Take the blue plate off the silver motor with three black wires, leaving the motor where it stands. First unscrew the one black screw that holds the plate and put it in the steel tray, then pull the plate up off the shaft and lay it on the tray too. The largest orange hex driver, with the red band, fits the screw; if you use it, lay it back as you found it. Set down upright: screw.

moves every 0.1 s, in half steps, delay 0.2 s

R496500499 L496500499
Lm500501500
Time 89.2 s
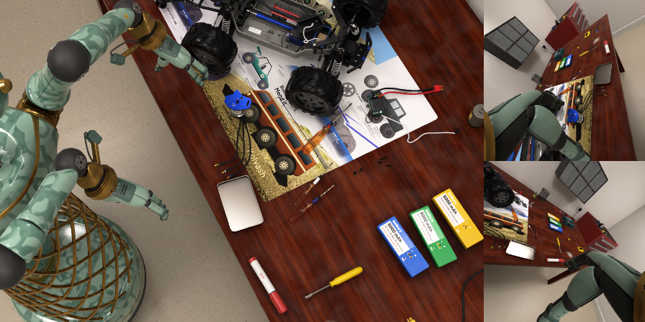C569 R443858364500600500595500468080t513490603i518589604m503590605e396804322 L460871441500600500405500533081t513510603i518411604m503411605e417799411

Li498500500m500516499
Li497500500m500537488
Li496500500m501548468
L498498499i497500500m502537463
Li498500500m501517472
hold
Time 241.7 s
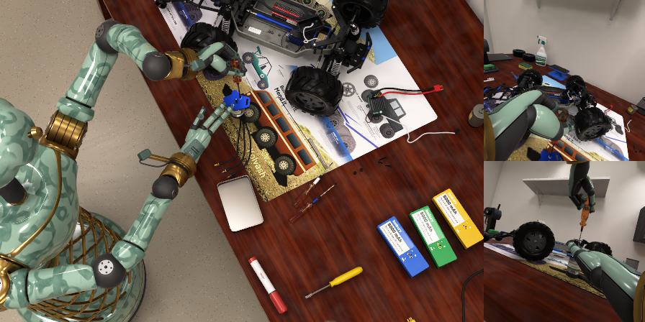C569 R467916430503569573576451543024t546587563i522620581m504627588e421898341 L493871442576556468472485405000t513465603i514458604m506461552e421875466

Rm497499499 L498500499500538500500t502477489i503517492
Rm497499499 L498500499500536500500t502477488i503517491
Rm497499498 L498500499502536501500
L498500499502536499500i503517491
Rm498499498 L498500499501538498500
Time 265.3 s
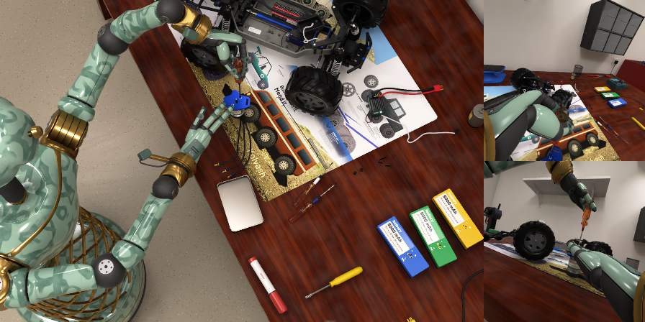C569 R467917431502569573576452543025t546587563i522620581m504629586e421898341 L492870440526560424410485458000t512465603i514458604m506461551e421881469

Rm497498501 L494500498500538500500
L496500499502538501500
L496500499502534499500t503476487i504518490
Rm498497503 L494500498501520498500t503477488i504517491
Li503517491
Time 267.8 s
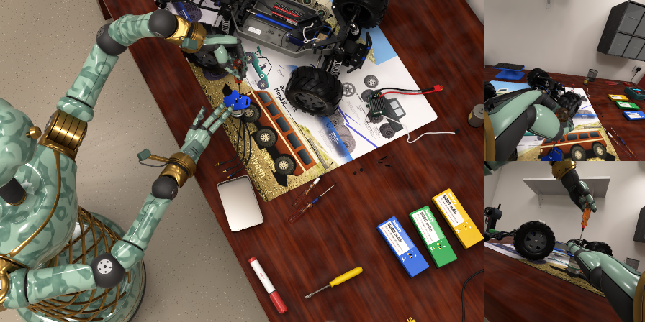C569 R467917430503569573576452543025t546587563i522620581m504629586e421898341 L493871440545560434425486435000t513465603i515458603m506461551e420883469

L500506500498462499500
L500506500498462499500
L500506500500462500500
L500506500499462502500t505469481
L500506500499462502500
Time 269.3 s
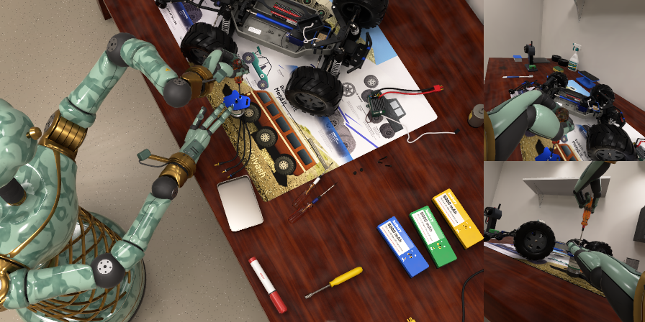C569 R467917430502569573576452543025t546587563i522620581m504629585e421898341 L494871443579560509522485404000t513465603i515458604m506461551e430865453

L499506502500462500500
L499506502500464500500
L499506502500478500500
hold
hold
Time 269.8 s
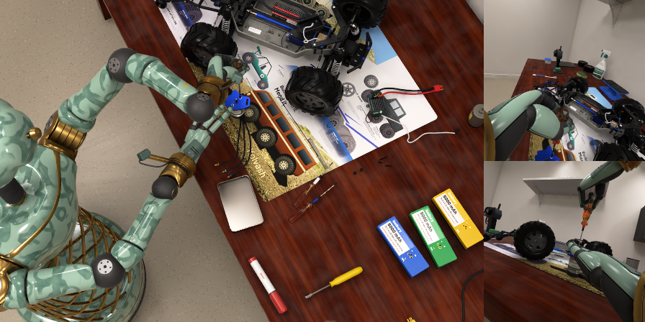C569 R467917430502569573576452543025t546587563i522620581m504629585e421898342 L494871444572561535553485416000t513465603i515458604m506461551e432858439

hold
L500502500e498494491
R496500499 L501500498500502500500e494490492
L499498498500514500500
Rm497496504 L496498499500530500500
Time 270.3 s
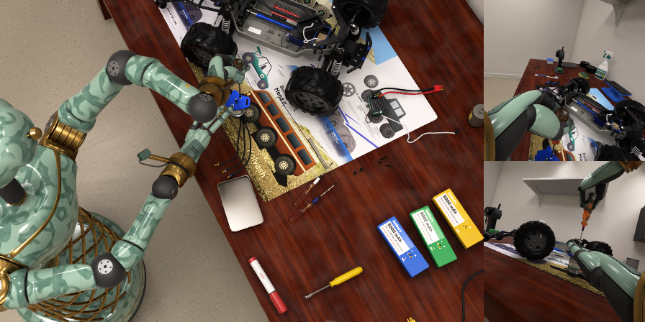C569 R467917431502569573576452543025t546587563i522620581m504629585e421898342 L494871445571561535554485417000t513465603i515458604m506461551e432857438

L496498499501536498500t503474486i504519490
Rm497496504 L497498497501538498500
L497498497500538500500t502477488i503516492
Rm497496504 L497500497500536500500t503476487i504518490
L497500497500536500500t503473485i504521488
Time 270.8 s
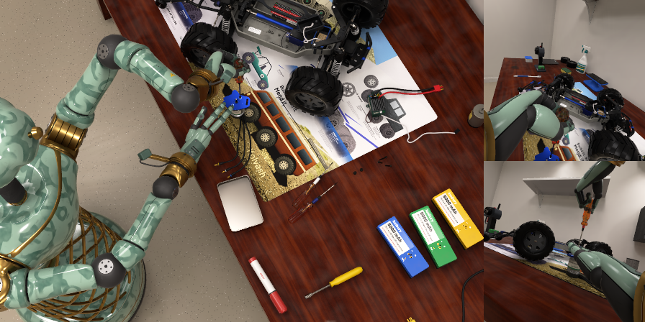C569 R468916431503569573576452543024t546587563i522620581m504628586e421898341 L495871443579560513527485405000t513465603i514458604m506461551e426857447

Rm497497504 L497500497499536502500t503476487i504518490e489530540
L497500497499536502500t502477488i503517491e497540541
Rm497498503 L499500498500538500500i503516492e500546537
L498500499502538499500e501548534
Rm498496504 L496498499502536501500e503546528
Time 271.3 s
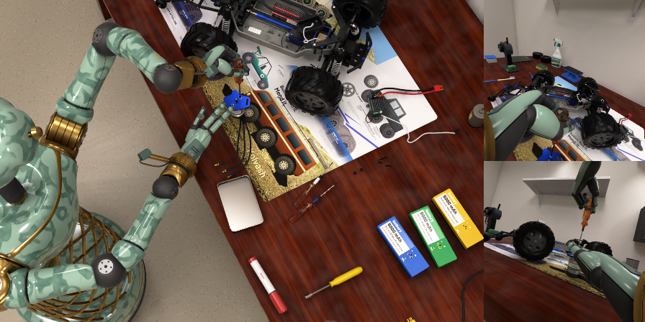C569 R467916431503569573576452543024t546587563i522620581m504628587e421898341 L494871442578561484492485402000t513465603i515458604m506461551e422863458

Rm498494506 L497500497500536500500
R492502498 L497500497500536500500e500540521
Rm497497503 L496498499500536500500
Rm497498502 L496500499500536500500
Rm497498502 L497500497500538500500
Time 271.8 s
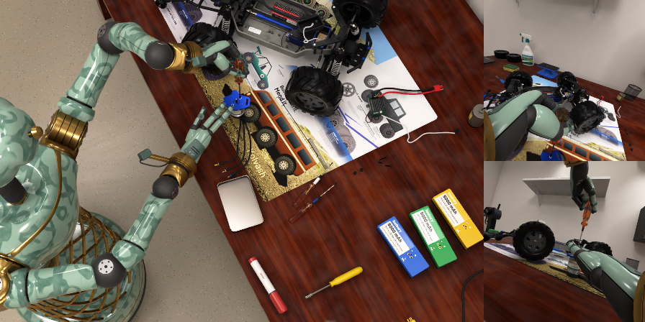C569 R468916431503569573576452543024t546587563i522620581m504628587e421898341 L494871441567561458457485411000t513465603i514458604m506461551e422875466

Rm498499501 L496500499500538500500
L496498499500536500500
L497498497500536500500
L497500497502536499500
L494500498502536499500
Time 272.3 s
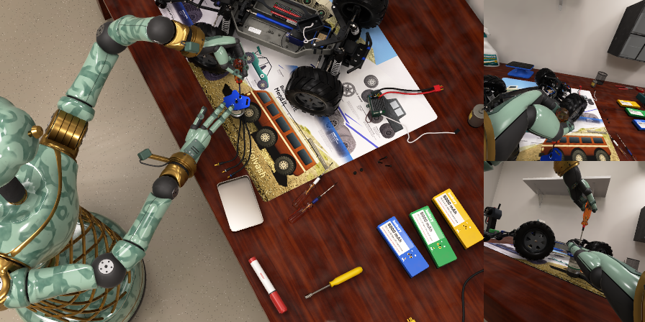C569 R467917431502569572576452543025t546587563i522620581m503629585e421898341 L493870440548560436429485432000t513465603i514458604m506461551e420881469

L494500498500538500500
L496500499500538500500
L496498499500536500500
L497498497502536501500e519490483
L495500496502536499500
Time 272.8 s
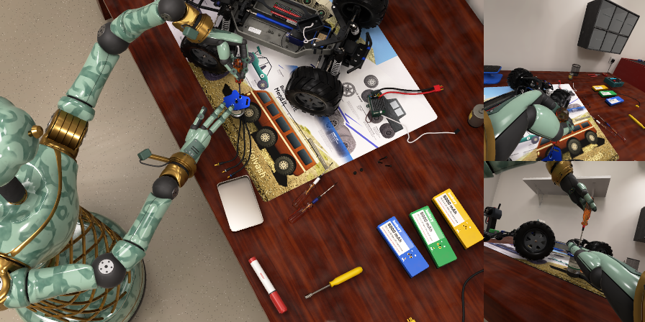C569 R467917431502569572576452543025t546587563i522620581m503629585e421898341 L492871440523560423409485461000t513465603i514458604m506461551e420881469

L497502497500538500500
L496500499500538500500
L494500498502534499500t503475486i504520489
L494498498502520499500t504472484i505523487
Lt504473485i505522488
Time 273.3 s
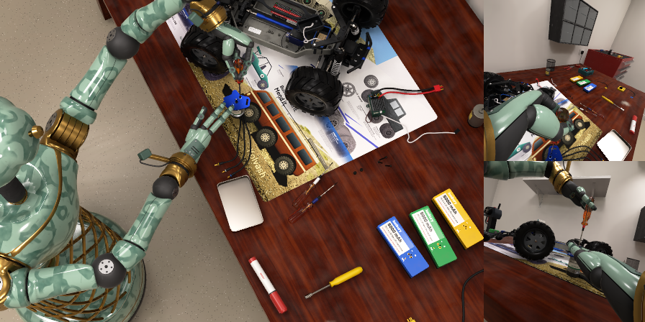C569 R467917431502569572576452543025t546587563i522620581m504629585e421898341 L491871439494560420401485496000t513465603i514458604m506461551e427875463

Lt503478489i503516492
hold
L496502499500500500500i503517491
Rm498498501 L497504497
L495506496500498500500
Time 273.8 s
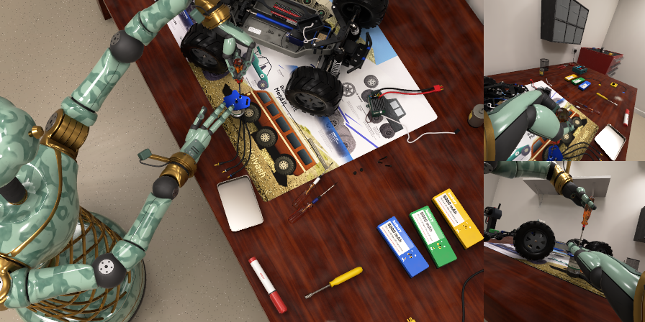C569 R467917431502569572576452543025t546587563i522620581m504629585e421898341 L491870440490561421401485501000t513465603i514458604m506461551e429873459

Rm498497502 L496506499500484500500
Rm498498502 L496506499500468500500t503476487i503518490
R494502498m499499501 L499506498500462500500t503473485i504521488
L501506498500462500500t504470482i505524485
L501506498500462500500t504469481i505525484
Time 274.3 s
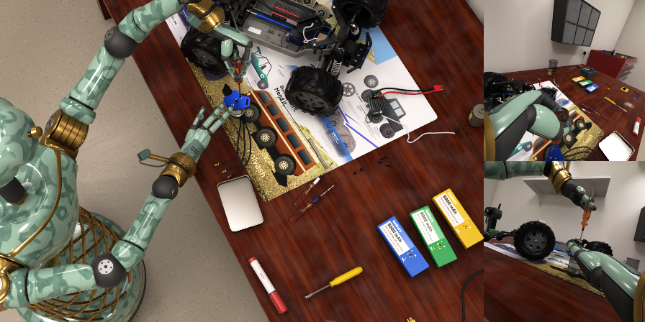C569 R467917431502569572576452543025t546587563i522620581m503629585e421898341 L491871439503561421402486486000t513465603i515458604m506461551e425876464

L501506498500462500500
Rm499499502 L500504500498462499500
L500506500498462501500
Rm499498503 L500506500499462502500
Rm499496505 L500504500500462500500
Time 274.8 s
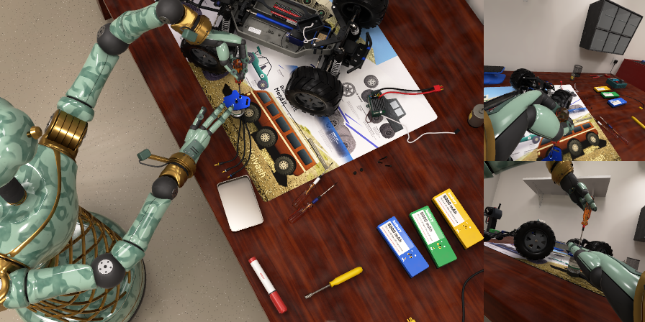C569 R467917431502569572576452543025t546587563i522620581m503630584e421898341 L492871440531560426413486452000t513465603i515458604m506461551e421882469

L501504498500462500500
L501506498500462500500
Rm499496504 L500506500500462500500
L499506502498462501500
L500506500498462501500e513490489
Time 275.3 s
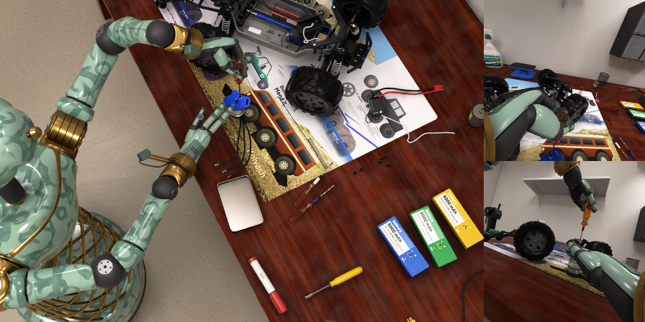C569 R467917430502569573576452543025t546587563i522620581m504629586e421898341 L493871440554561442435486425000t513465603i515458604m506461551e420881469

L500506500500462500500
L500506500500462500500
L500506500500462500500
L500506500500462500500
L500506500500462500500
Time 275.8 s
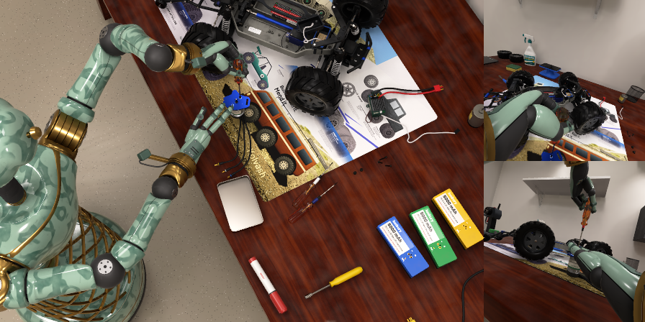C569 R467917430502569573576452543025t546587563i522620581m504629585e421898341 L494871441571560464466486407000t513465603i515458604m506461551e423877466

L500506500500462500500
L501506502498462499500
L501506502498460499500
L500506500500462500500
L500506500500462500500e513472462
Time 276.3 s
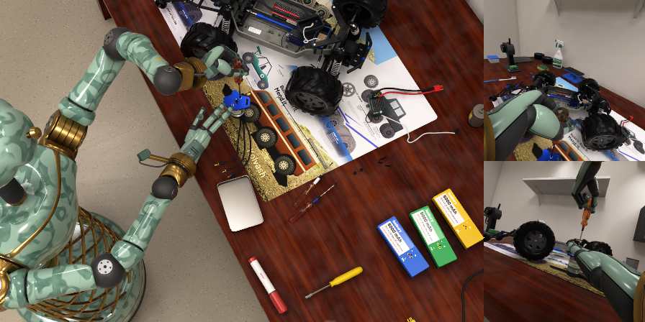C569 R467917430502569573576452543025t546587563i522620581m504629585e421898341 L494871442579560492501485401000t513465603i515458604m506461551e427869459

Rm498497504 L499506502500462500500
L499506502500462500500e511472455
L499506502500462500500e508468450
L499506502500462500500
Rm499496504 L499506502500464500500
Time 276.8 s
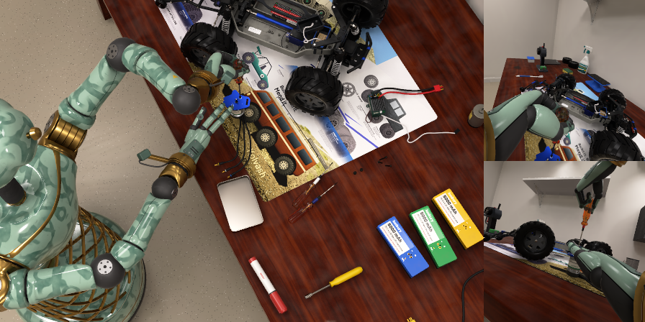C569 R467917430502569573576452543025t546587563i522620581m504629586e421898341 L494871444577561520536486408000t513465603i515458604m506461551e431861448

L499506502500478500500
L500506500500492500500
Rm498497503
hold
hold
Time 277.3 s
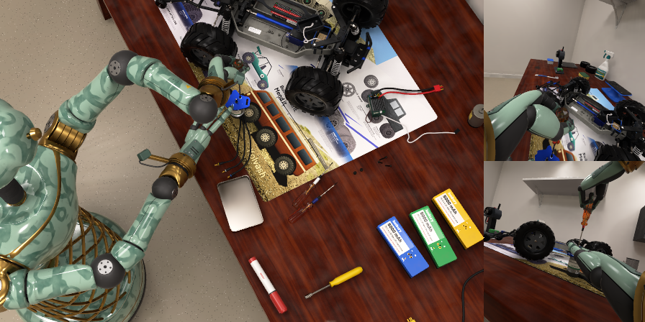C569 R467917430502569573576452543025t546587563i522620581m504629586e421898342 L494871444571561536554486417000t513465603i515458604m506461551e433857438

L500502500e497496495
L500500500500502500500e493492496
L498500499500516500500
L496498499500530500500
R492500500 L496498499500536500500
L497498497501538498500t503475486i503519489
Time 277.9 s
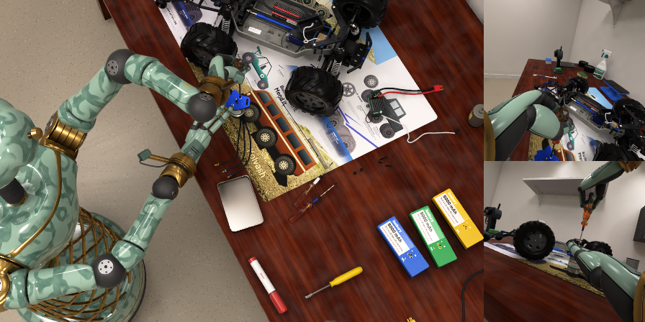C569 R467917430502569573576452543025t546587563i522620581m504629586e421898341 L495871444573561532550486414000t513465603i515458604m506461551e431856439

L497498497500538500500t503478489i503516492
L497498497500536500500
L497500497500536500500
L497500497500538500500t502478489i503517491
L497500497500538500500t502475487i504520489e495540540
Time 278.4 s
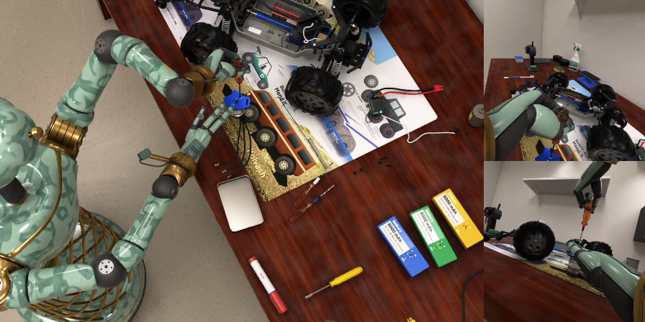C569 R467916431502569573576452543025t546587563i522620581m504629586e421898341 L495871443579561504517485403000t513465603i514458604m506461551e424858451

L497500497500536500500i504519489e504550537
L498500499500536500500t502478489i503517491e503548532
L497498497502536501500e503546528
L497500497502536501500
L496500499500538500500e500540521
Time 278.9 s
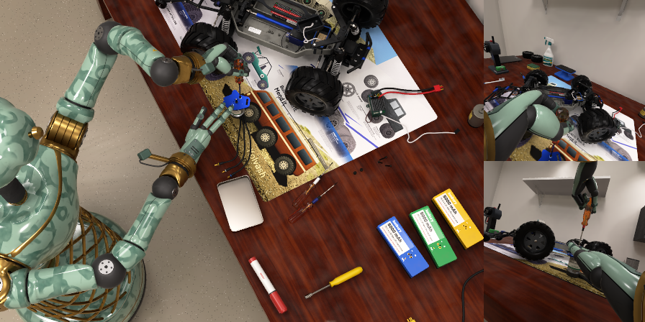C569 R467916431502569573576452543025t546587563i522620581m504629586e421898341 L495871442575561473477485404000t513465603i515458604m506461551e422871463

L496498499500538500500
L496500499500536500500
L495500496500536500500
L496500499502536501500
L496498499500536500500
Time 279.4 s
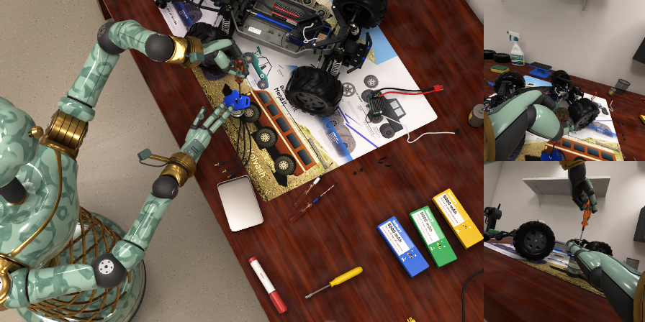C569 R467916431502569573576452543024t546587563i522620581m504629586e421898341 L494871441562561451448485416000t513465603i515458604m506461551e421878468

L497500497500536500500
L496500499502538499500
L496500499501538498500
L496500499500536500500
L494500498502536501500
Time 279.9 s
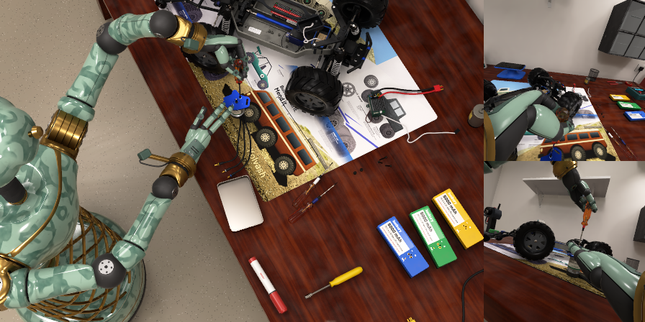C569 R467916431502569573576452543024t546587563i522620581m504629586e421898341 L493871440541561432422485440000t513465603i515458604m506461551e420881469

L495498496502536501500
L497498497500536500500e519490485
L496500499501538498500
L496502499502538499500
L496500499502536501500
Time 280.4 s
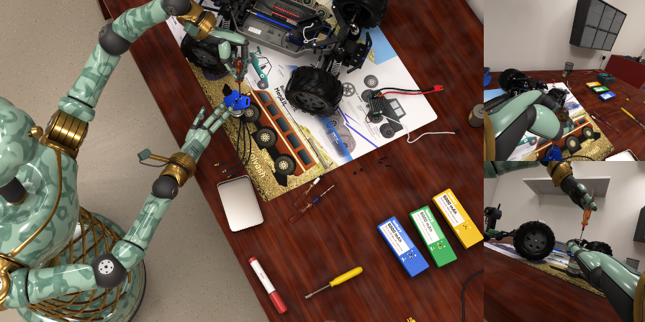C569 R467917431502569573576452543024t546587563i522620581m504629586e421898341 L492870439515560422406485471000t513465603i515458604m506461551e422879467

L496500499502534501500
Rm499498503 L494500498501522498500
hold
hold
hold
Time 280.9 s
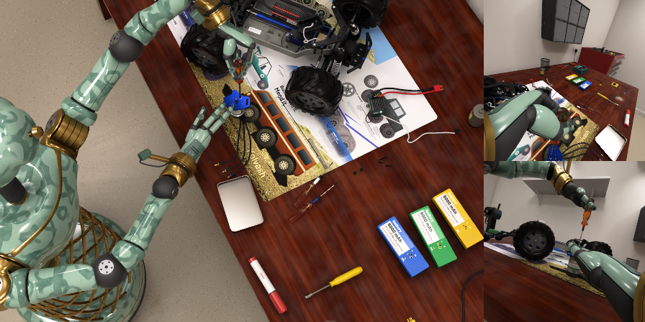C569 R467917430502569573576452543025t546587563i522620581m504629586e421898341 L491871439490561421401485501000t513465603i515458604m506461551e429873459

Rm498497502 L497504497
Rm498494505 L497506497502496501500t503476487i504518490
Rm498496504 L496504499502484501500t503473485i504521488
Rm498498502 L498506499500470500500t504470482i505524485
R494504498 L498506499498462499500t504469481i505525484
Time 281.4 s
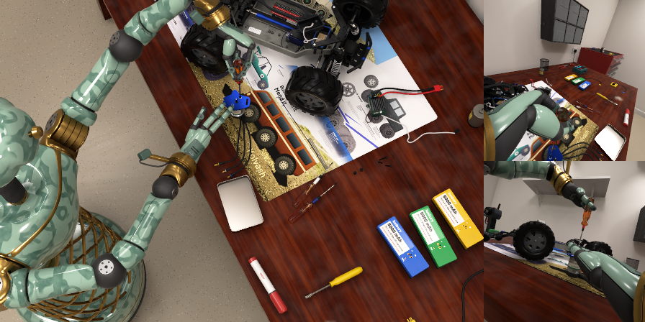C569 R467916431502569573576452543024t546587563i522620581m504628586e421898341 L490871439491561421401486501000t513465603i515458604m506462551e429873460

Rm498498502 L500504500500462500500
L501504498500462500500
Rm499497503 L501506498500462500500
L500506500500462500500
L500504500498462499500
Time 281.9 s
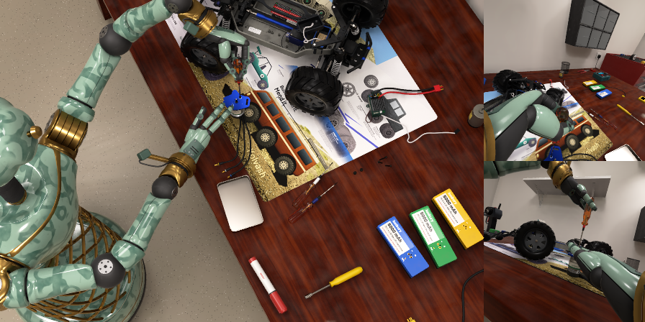C569 R467917431502569572576452543025t546587563i522620581m503630585e421898341 L491871439517561423406486469000t513465603i515458603m506461551e422880468

L501504498498462501500
Rm498496504 L500506500499462502500
L500506500500462500500
Rm498496505 L500504500500462500500
L502504501500462500500e510494493
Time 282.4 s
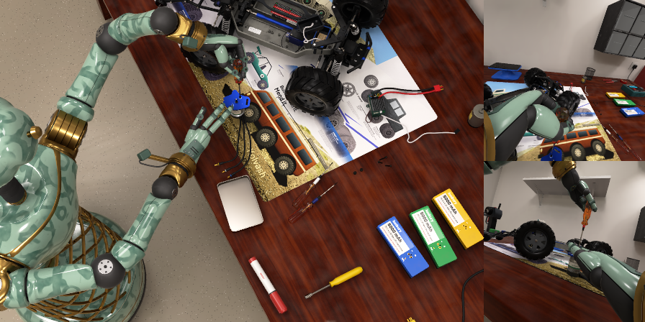C569 R467917430502569572576452543025t546587563i522620581m504629585e421898341 L493871440542561433423486438000t513465603i515458603m506461551e420882469

L502506501498462499500
L500506500498462499500
L500506500500460500500t505469481
L500506500500460500500
L500506500500462500500i505524485
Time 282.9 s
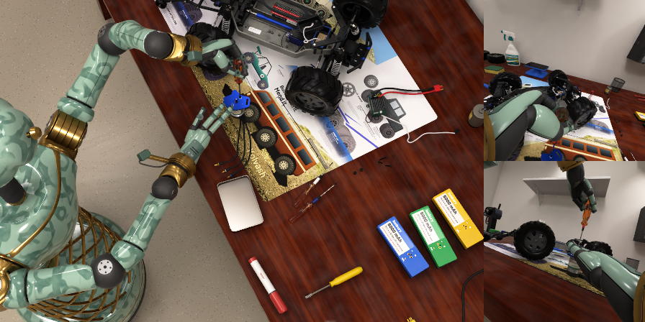C569 R467917430502569572576452543025t546587563i522620581m504629585e421898341 L493871441564561452450486415000t513465603i515458603m506461551e422879467

L502506501500462500500
L502506501500462500500
L500506500498462499500
L499504502498462499500
L499506502500462500500
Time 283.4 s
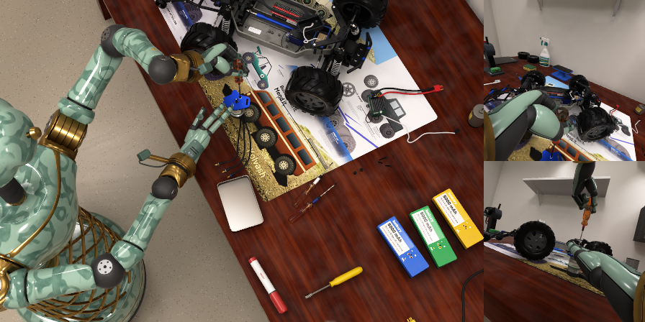C569 R467917430502569573576452543025t546587563i522620581m504629585e421898341 L494871442576561478483486402000t513465603i515458603m506461551e425872462

L500506500500462500500
L500506500500462500500e515474461
L499506502500462500500
Rm497496504 L501506502500462500500e511472455
L501506502500462500500e508470450
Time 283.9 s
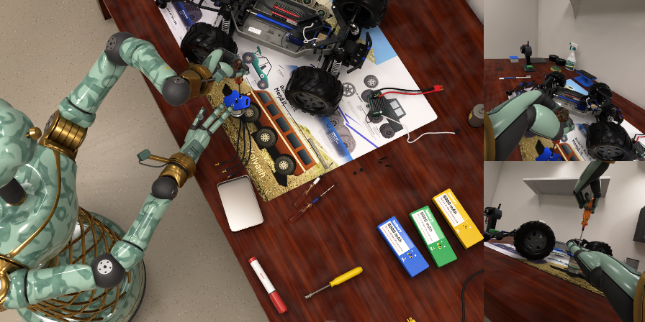C569 R467917430502569573576452543025t546587563i522620581m504629585e421898341 L494871443579561506519486403000t513465603i515458603m506461551e430865452

L499506502500460500500e511476447
L499506502500464500500
L499506502501478498500
Rm498496504
Lt504469481
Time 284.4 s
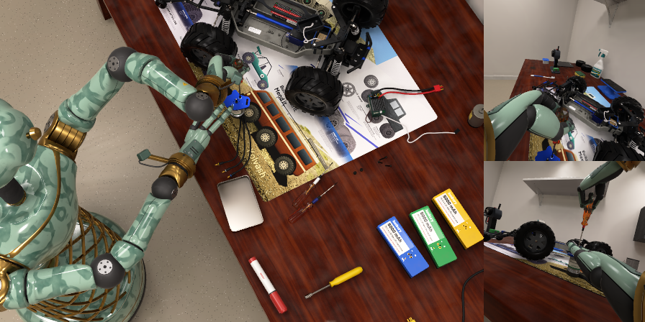C569 R467917430502569573576452543025t546587563i522620581m504629585e421898341 L494871444572561533551486415000t513465603i515458603m506461551e433858439

L500506500
hold
hold
R496500501m498496505 L500502500e498494493
L502500501500502500500e493490494
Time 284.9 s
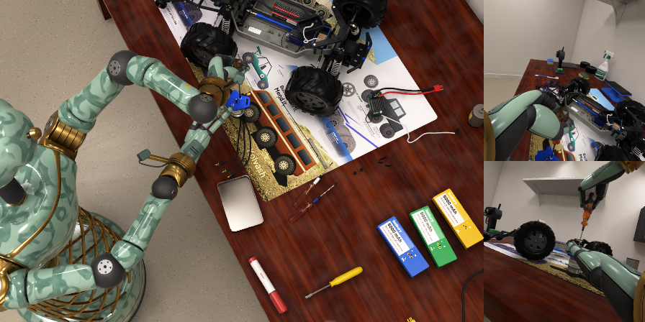C569 R467917430502569572576452543025t546587563i522620581m504629585e421898341 L494871444571561536554486417000t513465603i515458603m506461551e433857438

L500498500500516500500e483490510
Rm498496504 L496498499500530500500e471488529
Rm497497503 L494498498500536500500t503472484i504521488
Rm497497503 L497500497498538499500t503475486i504519490
R492502498m497497503 L497500497500536500500t502476487i503518490
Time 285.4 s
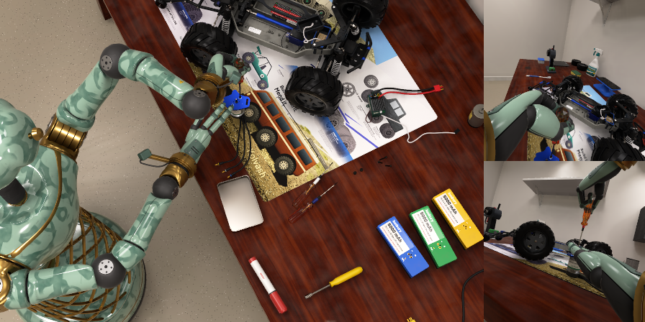C569 R467916431503569573576452543024t546587563i522620581m504628587e421898342 L495871444575561524541486410000t513465603i515458603m506461551e428855440

L497498497500536500500t502478489i503516492
L499500498500538500500e488526544
L497500497500538500500e493536546
L497500497500536500500e498542543
Rm498497503 L497500497500536500500i503517491e502546538
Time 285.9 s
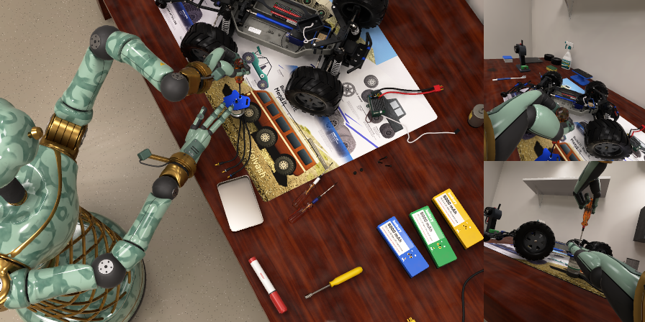C569 R467916431502569573576452543024t546587563i522620581m503628586e421898341 L495871443579561495506485401000t513465603i514458604m506461551e422858453

L497500497502536501500e503548534
L497498497502536501500e504546528
L498498499500536500500
L496500499500538500500e500542521
L497500497500538500500
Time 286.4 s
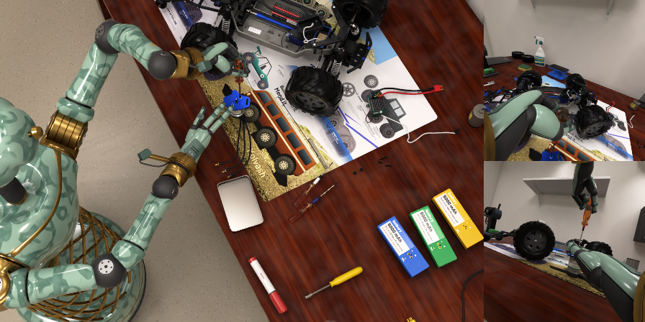C569 R467916431502569573576452543024t546587563i522620581m504628586e421898341 L494871441572561468471486405000t513465603i515458604m506461552e422870463

Rm498497503 L497500497500536500500e503534513
L496498499500536500500
L496500499500536500500
L497500497501536498500
L497500497502538499500
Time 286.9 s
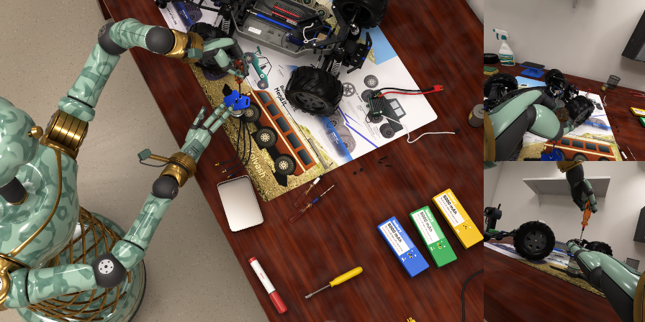C569 R467917431502569572576452543024t546587563i522620581m504628586e421898341 L494871440556561444439485422000t513465603i515458604m506461552e421879468

L496500499502538501500
L496500499500536500500
L494498498500536500500
L494498498501536498500
L497500497501538498500
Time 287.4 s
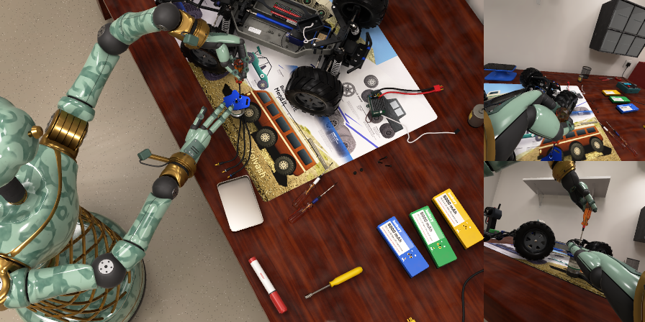C569 R467917431502569572576452543024t546587563i522620581m504629586e421898341 L493871440533561428416485448000t513465603i515458604m506461552e420882469

L497500497502538501500
L496500499502536501500
Rm498498503 L494500498501536498500
L494500498501536498500
L496500499502534501500
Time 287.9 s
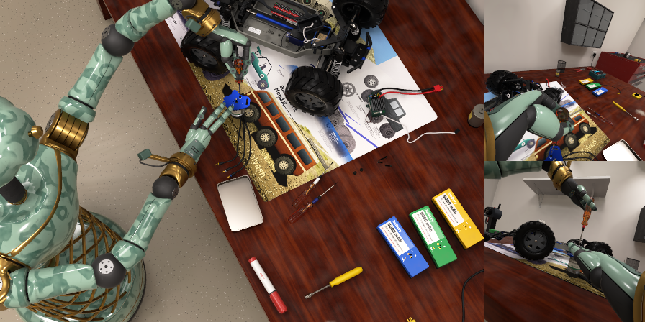C569 R467917431502569572576452543024t546587563i522620581m504629586e421898341 L491871439506561421403485481000t513465603i515458604m506461552e423878466

Rm498498502 L497500497502522501500
hold
hold
Lt503476487i503518490
Rm497497503 Lt504473485i504521488
